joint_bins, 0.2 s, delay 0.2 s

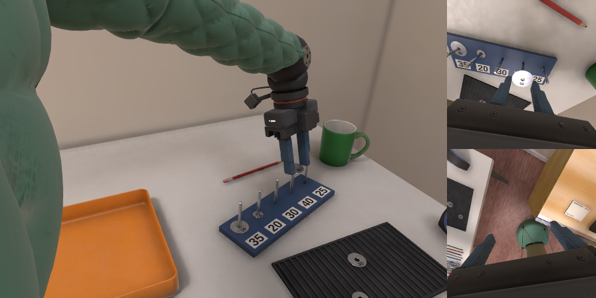R joints 107 27 -83 109 -71 98 -95, 640 38 303, 0 0 -100, 0 -100 0, 110. L joints -54 130 31 77 136 -70 76, 844 554 89, -8 -24 -97, 95 -31 0, 39. Torso joints 534. Camera 283 407 441, 76 43 -49, 49 -87 0

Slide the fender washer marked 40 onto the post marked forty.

128 128 128 128 128 128 128 255 126 128 128 128 128 130 127 68 128
